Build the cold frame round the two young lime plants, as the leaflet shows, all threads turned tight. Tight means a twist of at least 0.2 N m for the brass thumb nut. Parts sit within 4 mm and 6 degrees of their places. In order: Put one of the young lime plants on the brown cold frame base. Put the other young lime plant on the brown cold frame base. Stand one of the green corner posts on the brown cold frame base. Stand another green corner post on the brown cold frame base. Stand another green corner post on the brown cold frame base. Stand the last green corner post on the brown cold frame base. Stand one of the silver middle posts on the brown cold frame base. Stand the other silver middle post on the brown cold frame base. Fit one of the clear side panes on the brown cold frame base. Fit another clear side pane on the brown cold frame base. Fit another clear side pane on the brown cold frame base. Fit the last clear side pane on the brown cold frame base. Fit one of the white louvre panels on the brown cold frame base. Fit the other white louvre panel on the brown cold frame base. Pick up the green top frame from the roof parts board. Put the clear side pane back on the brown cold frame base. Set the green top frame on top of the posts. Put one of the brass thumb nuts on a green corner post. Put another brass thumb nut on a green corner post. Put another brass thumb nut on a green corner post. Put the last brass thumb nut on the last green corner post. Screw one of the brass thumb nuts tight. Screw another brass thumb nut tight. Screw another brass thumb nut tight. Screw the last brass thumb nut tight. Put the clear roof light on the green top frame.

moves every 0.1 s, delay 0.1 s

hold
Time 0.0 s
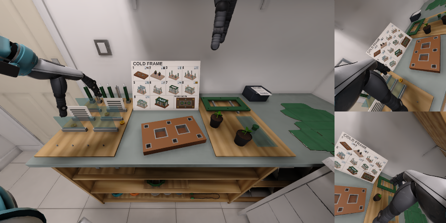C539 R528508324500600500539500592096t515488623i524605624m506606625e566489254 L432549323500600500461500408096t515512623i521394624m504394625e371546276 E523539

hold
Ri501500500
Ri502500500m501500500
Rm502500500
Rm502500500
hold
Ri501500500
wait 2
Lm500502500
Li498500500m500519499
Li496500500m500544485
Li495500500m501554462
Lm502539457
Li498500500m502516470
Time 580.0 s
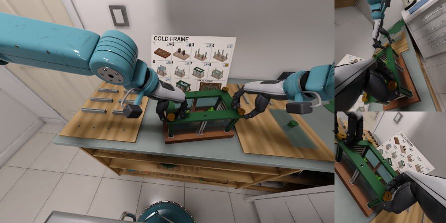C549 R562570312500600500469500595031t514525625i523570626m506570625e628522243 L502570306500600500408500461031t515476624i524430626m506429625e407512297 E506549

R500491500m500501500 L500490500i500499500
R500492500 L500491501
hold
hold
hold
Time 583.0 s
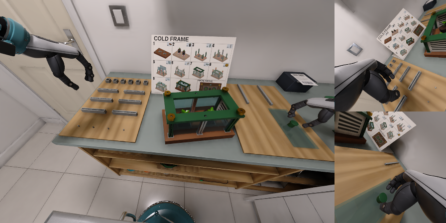C549 R637593319500600500471500596039t515520625i524573626m506574626e633536227 L430551327500600501461501408033t515477624i524429626m507429625e368526259 E506549

R499511498t500507500i500494500m500495500
R499511498
R499508499t500506500i500494500m500494500
R500504500t500505500i500494500m500494500
Rt500505500i500494500m500494500
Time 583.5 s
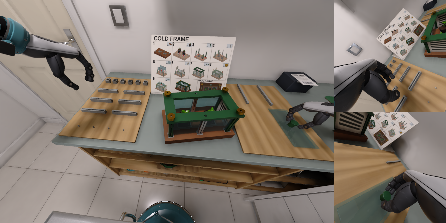C549 R637597318500600500471500596027t515526625i524568626m506569626e633537227 L430551327500600501461501408033t515477624i524429626m507429625e368526259 E506549

Rt500501500i500499500m500494500
Rt500503499i500497499m500498499
Rt501510497i499494498m500497498
Rt501516496i499491498m500494497
Rt501512497i499492498m500495498
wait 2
R500491500
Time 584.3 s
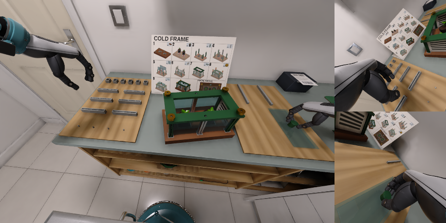C549 R637598318500600500471500596021t515529624i524565626m506564625e633537227 L430551327500600501461501408033t515477624i524429626m507429625e368526259 E506549

R500480500
R498464501
R496452500
R493446501t502512497m500494498
R489446501t502514496i498491497
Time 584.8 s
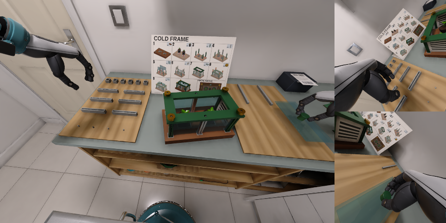C549 R636582318500600500471500596021t515529624i524565626m506564625e633535226 L430551327500600501461501408033t515477624i524429626m507429625e368526259 E506549

R482449501t502516495i498490497m500493497
R476454501500501500500
R473464501500507500500
R471473502499513500500e498490502
R468480502500517501500e498491502
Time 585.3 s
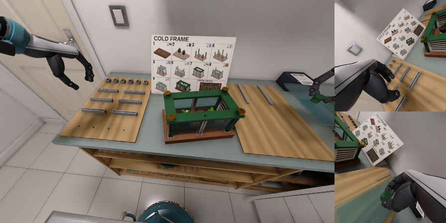C549 R626560319500600500475500597020t515529624i524565626m507564625e633531227 L430551327500600500461501408033t515477624i524429626m507429625e368526259 E506549

R465485502500518501500e498490504
R462491502500519500500
R458494502500519500500
R453497502500519501500
R449499502500519501500
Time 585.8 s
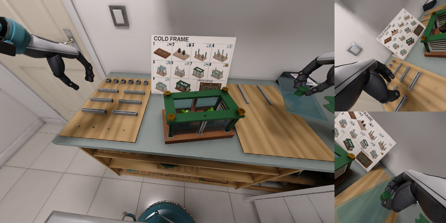C549 R605553320501600500511500599020t515529624i524565626m507564625e632526231 L430551327500600500461501408033t515477624i524429626m507429625e368526259 E506549

R447500503500520501500e485472532
R447499503500520501500e479467536
R448499503500520500500
R448500502500519500500
R447500502500519501500
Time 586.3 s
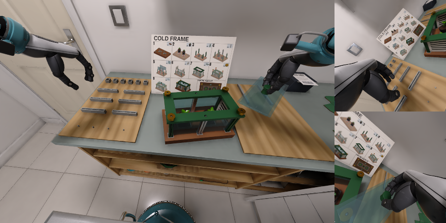C549 R577553322501600500545500589020t515529624i524565626m507564625e623511248 L430550327500600500461500408033t515477624i524429626m507429625e368526259 E506549

R447499502500520501500e453472543
R447499503500520500500e448475541
R448499503500519500500e445479536
R448500503500519501500e442484532
R448501502500519501500e439485526
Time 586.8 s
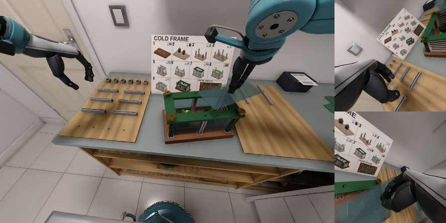C549 R550553323500600500573500568020t515529624i524565626m507564625e599498270 L430551327500600500461501408033t515477624i524429626m507429625e368526259 E506549

R453507502500518500500e442488519
R461513501500516500500e449496516
R476517501501510500500e469504512
R489517501e487507508
R498511500e497505504
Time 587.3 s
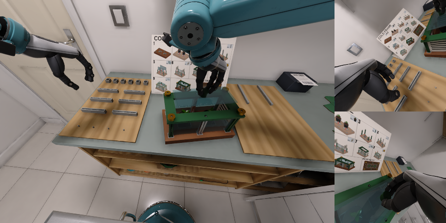C549 R530559324500600500588500547020t515529624i524565626m507564625e572495281 L430551327500600500461501408033t515477624i524429626m507429625e368526259 E506549

Re500501501
R500499500
hold
hold
R500501500
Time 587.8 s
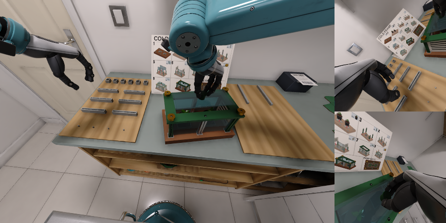C549 R530561324500600500588500547020t515529624i524565626m507564625e571496282 L430551327500600501461501408033t515477624i524429626m507429625e368526259 E506549

R500503499501500501500
R501505499
R501505498502501501500
R501505498
R500505499
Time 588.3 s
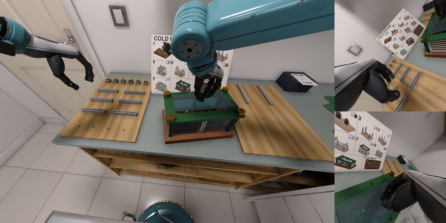C549 R530563324499600502589500546020t515529624i524565626m507564625e572497282 L430551327500600500461501408033t515477624i524429626m507429625e368526259 E506549

R500505500
R500505501
R500506500
R500506500501500500500
R500504500
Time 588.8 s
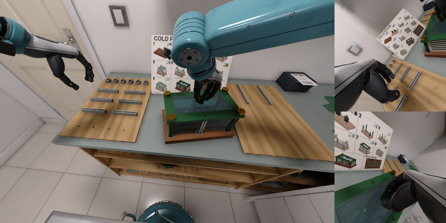C549 R530566324499600503589500546020t515529624i524565626m507564625e572498283 L430551327500600501461501408033t515477624i524429626m507429625e368526259 E506549

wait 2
R500500500t501508498i499495499m500497499
R500499500t500499500i500499500m500499500
Ri500501500m500501500
R500497500
R500490500i500501500
R502482499t500499500i500501500m500501500
